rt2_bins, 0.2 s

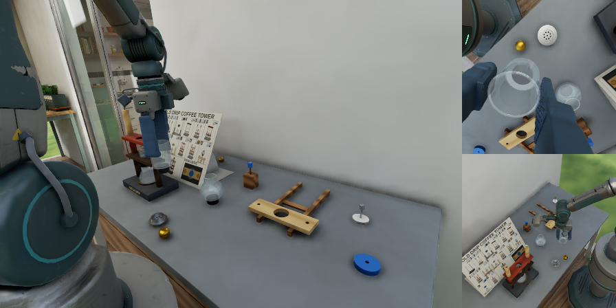R 384 155 242, 0 -2 -100, 92 40 0, 51. Base. Camera -23 -320 423, 79 51 -34, 52 -85 -7

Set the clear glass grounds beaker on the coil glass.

0 133 163 145 128 128 130 129 128 128 128
